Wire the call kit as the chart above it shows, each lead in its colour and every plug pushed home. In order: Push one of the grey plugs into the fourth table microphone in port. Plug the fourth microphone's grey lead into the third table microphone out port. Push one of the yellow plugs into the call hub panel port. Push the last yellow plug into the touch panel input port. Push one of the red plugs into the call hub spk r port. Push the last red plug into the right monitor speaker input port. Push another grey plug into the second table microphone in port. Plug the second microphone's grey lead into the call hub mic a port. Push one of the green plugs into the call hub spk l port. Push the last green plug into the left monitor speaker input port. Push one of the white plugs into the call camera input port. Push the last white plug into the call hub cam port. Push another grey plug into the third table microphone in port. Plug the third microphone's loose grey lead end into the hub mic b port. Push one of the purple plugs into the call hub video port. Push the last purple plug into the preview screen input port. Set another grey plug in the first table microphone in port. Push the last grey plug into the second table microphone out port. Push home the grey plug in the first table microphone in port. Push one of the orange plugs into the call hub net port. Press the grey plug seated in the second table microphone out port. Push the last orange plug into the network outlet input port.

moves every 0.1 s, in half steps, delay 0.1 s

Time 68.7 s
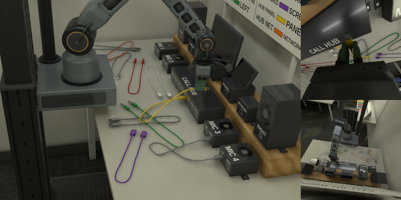C532 R566695589500600500513500401014e501589590

R545498486500466497500
R521498495
R507500498500494500500
hold
hold
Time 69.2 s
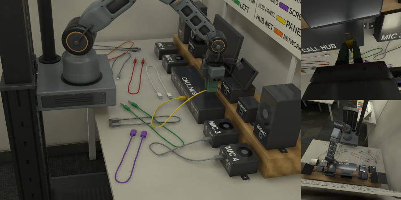C532 R570695588501600500524500403014e503592589

R513516504
R524528506
R530524508
R529510507
R523500505
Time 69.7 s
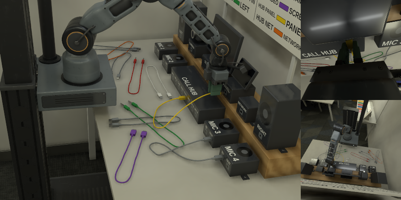C532 R575699590501600500524500403014e508598590

R517500505
R510500504
hold
hold
R503502500501500499500
hold
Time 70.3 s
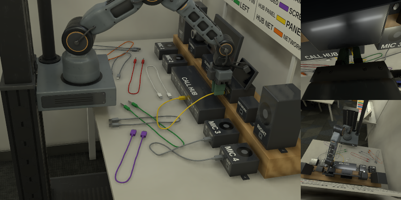C532 R578699590501600500524500403014e509599590

hold
R509502502500500497500
R517502505501500493500
R522504506502500491500
R523502505
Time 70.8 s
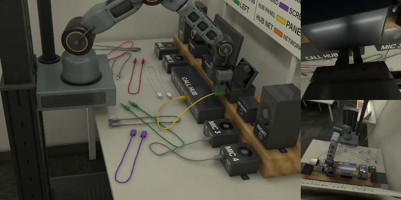C532 R579699591504600501524500403014e509600590

R519498503499500504500
R519494503495500514500
R517496505496500510500
R519498503499500501500
hold
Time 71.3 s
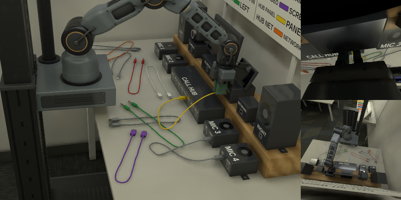C532 R579698591495600499524500403014e511603591

hold
R509502502502500491500
R501504501504500487511
R500502500502500489500
hold
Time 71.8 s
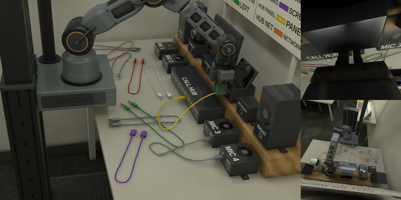C532 R579699591501600500524500403014e510600590

hold
hold
hold
hold
hold
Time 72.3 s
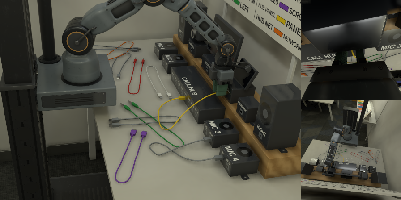C532 R579699591501600500524500403025e510600590

R496498499
R487482496
R473466494
R456458501500496500500
R443464516500492500500
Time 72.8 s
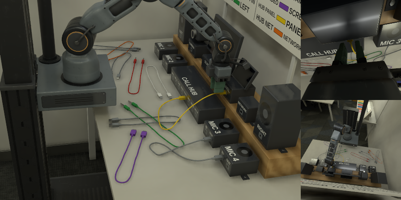C532 R572692590501600500525500403025e505594590

R440478551500482500500
R442494582501474501500
R443504602500470503500
R439506609499468501500
R436504612500466500500
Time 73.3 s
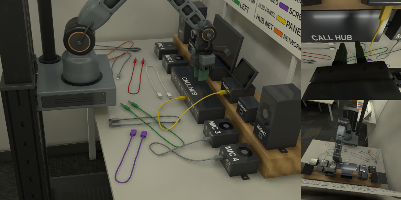C532 R556691614501600500548499412025e495585599

R436504612501466501500
R438504611500466503500
R438504611500466500500
R436506612500466500500
R436506612501466501500
